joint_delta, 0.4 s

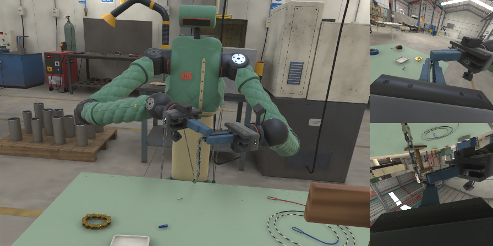R joints 65 26 -60 91 47 -24 19, 985 75 177, 68 73 -11, -73 68 0, 0. L joints 50 26 -32 84 107 -44 127, 986 86 155, 42 -91 0, -91 -42 0, 8. Torso joints 572. Camera 1645 60 409, -95 -6 -31, -8 100 5

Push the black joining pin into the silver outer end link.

R507503499504508490501501 L499499502500501501498492
